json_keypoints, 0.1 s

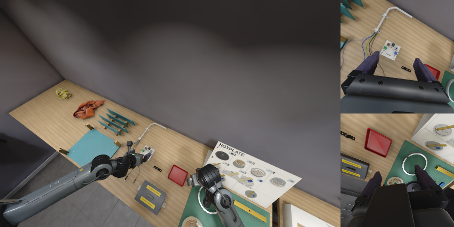R 274 -167 212, 0 0 -100, 0 -100 0, 94. L 471 140 192, 50 -26 -83, -34 -94 8, 94. Base. Camera 232 -10 918, 58 -8 -81, -14 -99 0
{"right": {"points": [273.8, -166.9, 332.0, 273.9, -109.8, 212.1, 273.9, -223.8, 212.0]}, "left": {"points": [411.8, 170.3, 292.1, 451.8, 86.3, 197.3, 490.8, 193.0, 187.6]}, "base": [0.0, 0.0, 0.000]}

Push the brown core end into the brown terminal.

{"right": {"points": [274.0, -167.1, 331.7, 274.0, -110.1, 211.8, 274.0, -224.1, 211.7]}, "left": {"points": [389.5, 202.1, 281.6, 407.5, 123.2, 176.3, 465.1, 221.5, 174.1]}, "base": [0.0, -0.1, 0.000]}
